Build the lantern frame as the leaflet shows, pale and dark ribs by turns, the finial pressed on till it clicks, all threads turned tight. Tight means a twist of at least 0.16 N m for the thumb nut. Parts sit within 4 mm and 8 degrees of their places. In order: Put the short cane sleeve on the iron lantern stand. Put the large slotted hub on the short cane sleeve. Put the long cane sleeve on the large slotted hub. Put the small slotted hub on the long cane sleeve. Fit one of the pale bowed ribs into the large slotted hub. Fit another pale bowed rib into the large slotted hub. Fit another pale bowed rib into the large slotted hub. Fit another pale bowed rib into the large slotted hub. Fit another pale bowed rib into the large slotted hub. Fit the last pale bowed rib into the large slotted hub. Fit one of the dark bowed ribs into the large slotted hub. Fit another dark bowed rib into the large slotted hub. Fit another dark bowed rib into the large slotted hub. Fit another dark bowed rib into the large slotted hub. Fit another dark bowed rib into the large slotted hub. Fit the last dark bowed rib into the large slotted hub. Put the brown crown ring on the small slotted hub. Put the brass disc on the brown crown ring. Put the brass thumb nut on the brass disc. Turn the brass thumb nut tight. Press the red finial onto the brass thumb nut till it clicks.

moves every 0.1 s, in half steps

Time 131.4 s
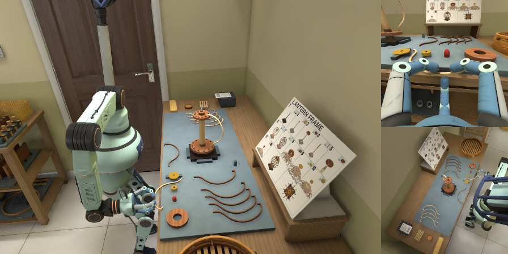C532 R460709437599500517515551415025t500479632i518510632m482511632e406622434

hold
R498500500
R498500500
hold
hold
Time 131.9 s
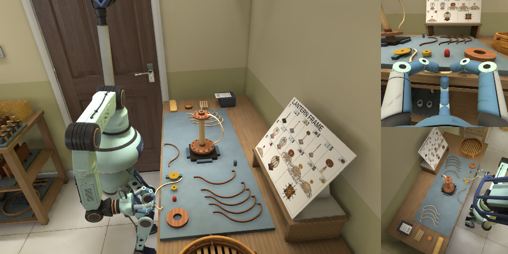C532 R459708437599500517515551415025t500479632i518510632m482510632e405622434

hold
Rt500505500i496498500m504497500
hold
hold
Rt500504500i496498500m504498500
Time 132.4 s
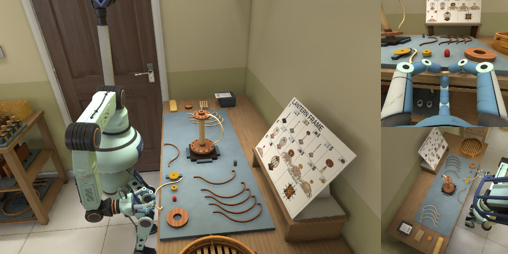C532 R459708437599500517515551415016t500484632i514508632m486508632e405622434

Ri496498500m504498500
Rt500504500i496498500m504498500
Rt500499500i500499500m501500500
Rt500501499i498499498m503498497
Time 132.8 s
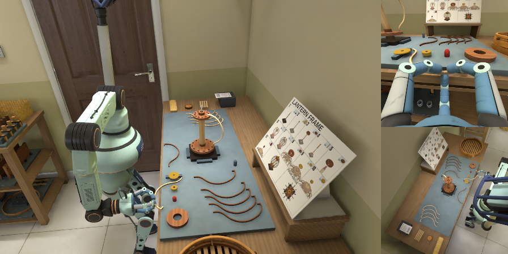C532 R459708437599500517515551415012t500487633i512507633m487507634e405622434

hold
Rt500502499i497500499m504497498
hold
hold
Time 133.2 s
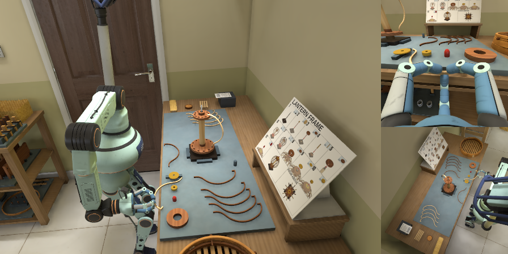C532 R459708437599500517515551415011t500487632i511506632m488507633e405622434

Rt500504498i496499498m506496496
Rt500506497i493497495m509495493
Ri492497495m510494493
Rt500505497m511494492
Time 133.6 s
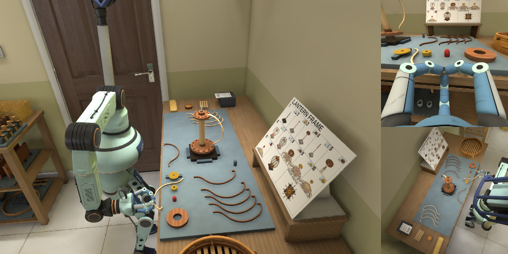C532 R459708437599500517515551415007t500489631i510504631m488506633e405622434

Rt500504498
Ri494499497
R500498500m510494493
R502488500
R504474500
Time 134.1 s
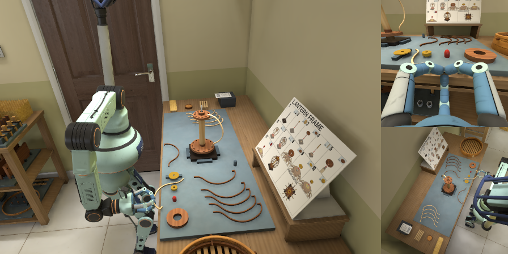C532 R459708437599500517515551415006t500490631i509504631m488507633e406621434

R514456501498498500500i494501497m510493492
R527440507496494498500
R540430520482482498500
R550428535468468497500
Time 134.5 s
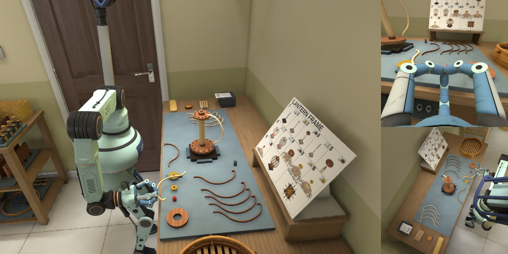C532 R465695439597501523520545413006t500490631i509504631m488506632e411608436

R553430541459460496500
R553432543457456492500
R551434543455456491500i494502498
R551438541455456489500
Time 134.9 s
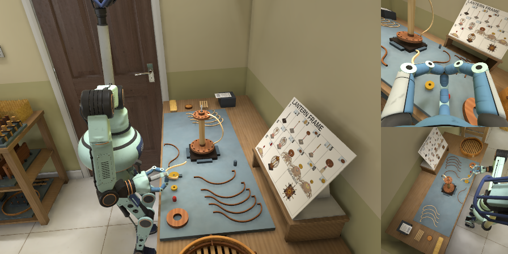C532 R476681449586509550548515414006t500490631i509504631m488506632e424592443

R551438541454454487500
R548440539454454487500
R546440539454454485500
R546440539456454483500
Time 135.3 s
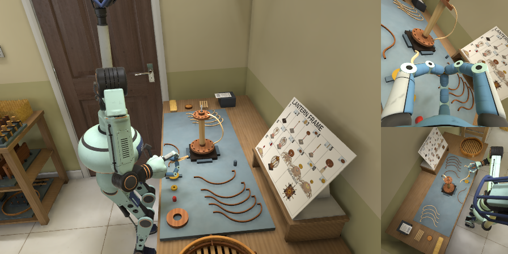C532 R485670457569520569572486432006t500490631i509504631m488506632e436577454

R546442539458454480500
R548446539460454480500
R549450541462454480500
R547456545464454480500
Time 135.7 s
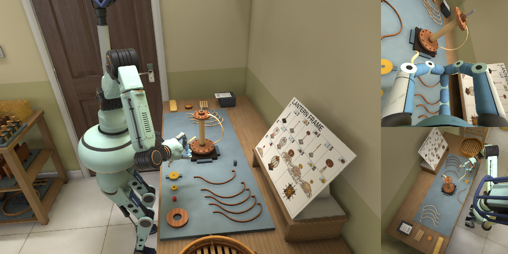C532 R495657468544538581586455474006t500490631i509504631m488506632e444566468

R548462551463450478500t500503498i494503497m511493491
R546468555467450477500
R547474559470448479500
R545480564472446479500
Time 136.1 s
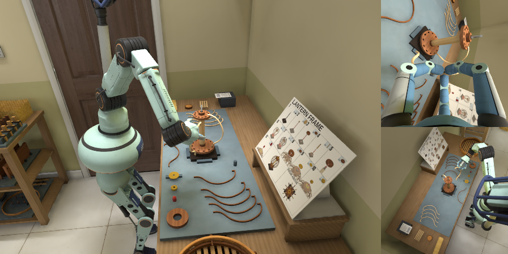C532 R505650480520554582578440520006t500490631i509504631m488506632e451560481

R545488568476446478500
R543496568480448480500
R534498555484458486500
R524498540489470489500
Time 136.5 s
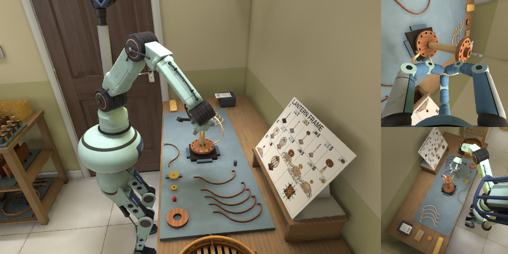C532 R513649493498565576554437555006t500490631i509504631m488506632e458558492

R512498521495484492500
R505500508498494496500
Ri494503498m511492491
R500500500500500500500
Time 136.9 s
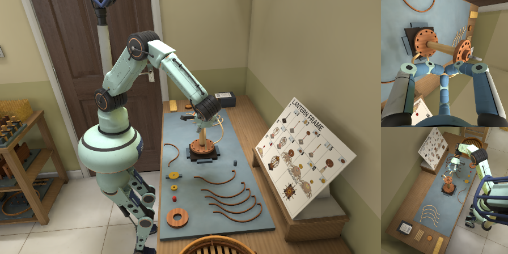C532 R515649496495568574547437561006t500490631i509504631m488506632e459558494

hold
hold
R499508512500494504500
R498514522501488506500
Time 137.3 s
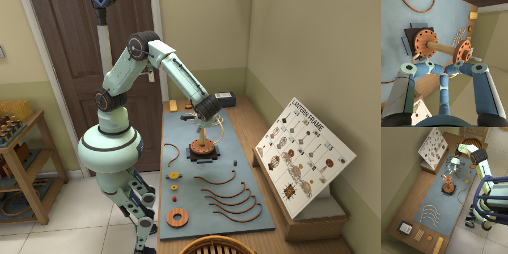C532 R515649497494567574547437561006t500490631i509505631m488506632e460559494

R500518522499488506500
R499518514498492504500
R499514508500496502500
R498506504
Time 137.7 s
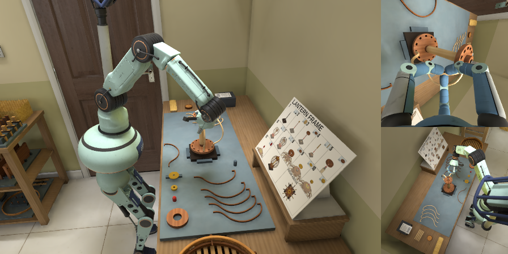C532 R514653501486567573545439565006t500490631i509505631m488506632e463561495

R498502502500498500500
R500500500
hold
hold
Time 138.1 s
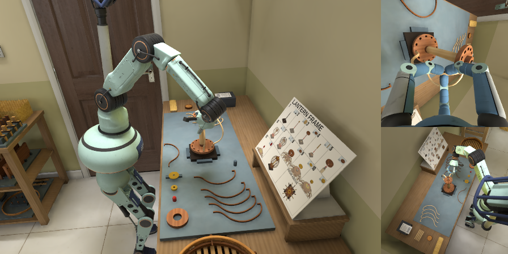C532 R514653501485567573544439566006t500490631i509505631m488506632e463561495

hold
R500500500502500500500
R500500498502498500500
R500500498502498500500
hold
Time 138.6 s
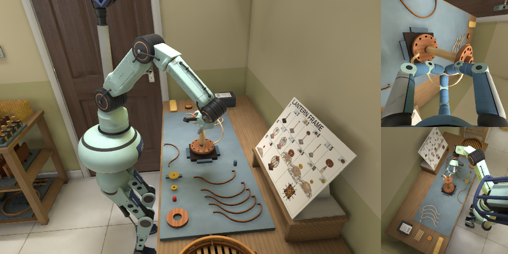C532 R514653501485566573544438565006t500490631i509505631m488506632e464562495

hold
R500502500
R500504500
R500506500
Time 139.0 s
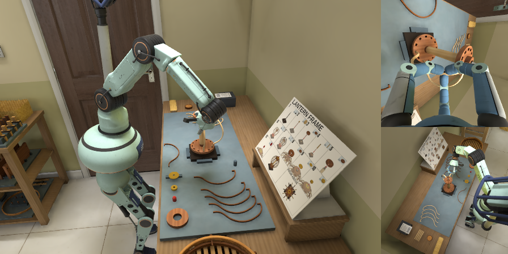C532 R514653501485566573544438565006t500490631i509505631m488506632e464562495

R500508500
R500508500
hold
R500502500
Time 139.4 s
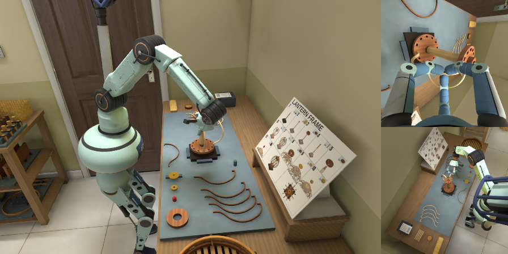C532 R514655501485566573544438565006t500490631i509505631m488506632e464562494

hold
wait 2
R500504500
R500508500
R500510500
